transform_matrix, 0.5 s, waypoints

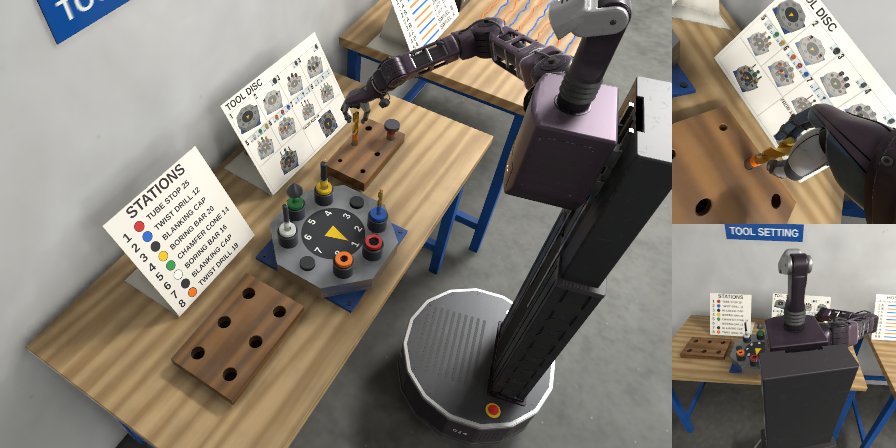R 551 -264 917, 0 0 -100, 100 6 0, 28, tips 13 19 104, 20 58 106, 5 60 105, -8 33 56, -18 33 50. Base. Camera 220 920 1997, 19 -58 -79, -95 -32 1
matrix: -0.060 0.998 0.000 0.551 0.998 0.060 0.001 -0.264 0.001 0.000 -1.000 0.917; gripper: 0.028; thumb: 0.013 0.019 0.104; index: 0.020 0.058 0.106; middle: 0.005 0.060 0.105; ring: -0.008 0.033 0.056; little: -0.018 0.033 0.050
base: 0.000 0.000 0.000

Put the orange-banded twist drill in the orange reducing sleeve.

matrix: -0.060 0.998 0.000 0.551 0.998 0.060 0.001 -0.264 0.001 0.000 -1.000 0.918; gripper: 0.010; thumb: 0.013 0.026 0.104; index: 0.020 0.046 0.106; middle: 0.005 0.049 0.105
